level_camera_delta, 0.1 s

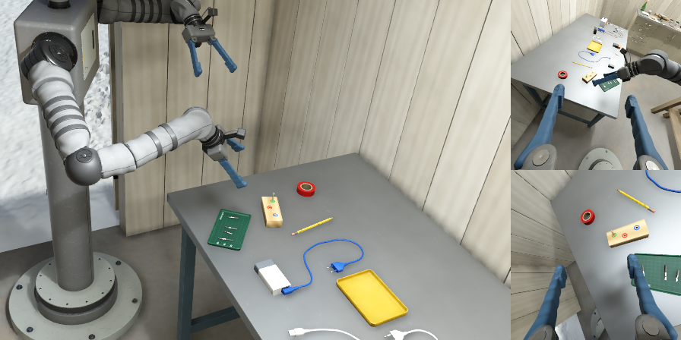R 62 1045 1556, 55 76 34, 10 35 -93, 124. L -39 833 1777, 48 55 -69, -77 -11 -62, 124. Camera 1189, 6 56 83, 99 -11 0

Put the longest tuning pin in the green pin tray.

R514497485484497490500 L500500500
